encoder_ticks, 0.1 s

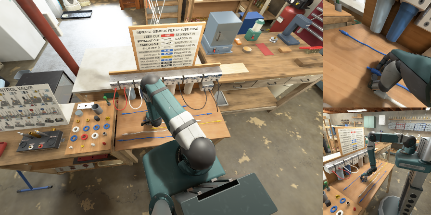R joints -13 80 109 -50 29, 496 130 -2, 5 31 -95, 98 -17 -1, 10, tips 19 26 106, 18 59 108, 6 43 74. Torso joints 843. Base. Head -18 58. Camera 4 151 980, 50 -16 -85, -31 -95 0
1902,2961,3288,1484,2379,10,19,26,106,18,59,108,6,43,74,843,0,0,2048,1843,2711

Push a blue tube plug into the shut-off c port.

1902,2967,3286,1476,2377,10,17,25,106,19,54,108,6,44,74,843,0,0,2048,1842,2711
